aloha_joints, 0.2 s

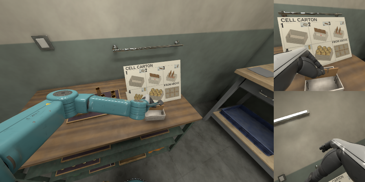R joints 106 31 -47 128 -133 78 -56, 426 3 592, 35 90 -26, 91 -25 34, 96, tips 15 -12 123, 21 106 124, 4 106 125. L joints 76 20 -93 107 17 -72 134, 523 -45 103, 24 -59 -77, -93 -38 0, 0, tips 15 -40 125, 16 -53 126, 6 -44 66. Torso joints 302. Base. Camera 153 12 544, 73 10 -67, 14 -99 0
[1.333, 0.348, -1.626, 1.868, 0.290, -1.265, 2.347, 0.00, 0.015, -0.040, 0.125, 0.016, -0.053, 0.126, 0.006, -0.044, 0.066, 1.854, 0.540, -0.824, 2.234, -2.330, 1.362, -0.974, 1.00, 0.015, -0.012, 0.123, 0.021, 0.106, 0.124, 0.004, 0.106, 0.125, 0.302, 0.000, 0.000, 0.000]

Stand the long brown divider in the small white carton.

[1.326, 0.336, -1.627, 1.853, 0.284, -1.262, 2.348, 0.00, 0.016, -0.047, 0.123, 0.017, -0.046, 0.124, 0.006, -0.044, 0.066, 1.854, 0.540, -0.824, 2.234, -2.330, 1.362, -0.973, 1.00, 0.015, -0.012, 0.123, 0.021, 0.106, 0.124, 0.004, 0.106, 0.125, 0.302, 0.000, 0.000, 0.000]
